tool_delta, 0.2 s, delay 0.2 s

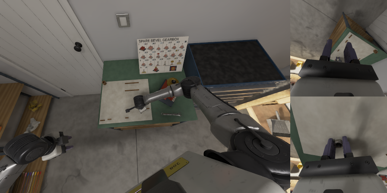R -37 787 208, 0 100 0, -57 0 82, 23. L -385 530 -38, 0 100 0, -44 0 90, 36. Base. Head -28 68. Camera 1629, 0 93 37, 100 0 0

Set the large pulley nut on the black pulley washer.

R496500480500500501489 L500500500 B500500500 E501500
